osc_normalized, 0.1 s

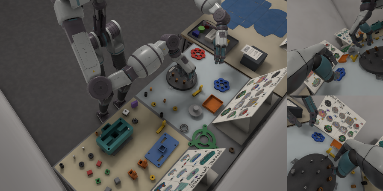R 527 170 939, 4 0 -100, 99 16 4, 11, tips 21 35 153, 23 81 155, 9 54 91. L 570 389 969, 35 -32 -88, -66 58 -48, 30, tips 21 -33 153, 30 -83 155, 6 -83 155. Base. Camera 1111 -699 2249, -41 38 -83, 65 76 3

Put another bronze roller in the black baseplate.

[0.012, -0.116, 0.040, 0.000, 0.005, 0.028, 0.81, 0.000, 0.000, 0.000, 0.000, 0.000, 0.000, 0.005, 0.006, 0.002, 0.000, 0.000, 0.000, 0.000, 0.000, 0.000, 0.50, 0.000, 0.000, 0.000, 0.000, 0.000, 0.000, 0.000, 0.000, 0.000, 0.000, 0.000, 0.000]
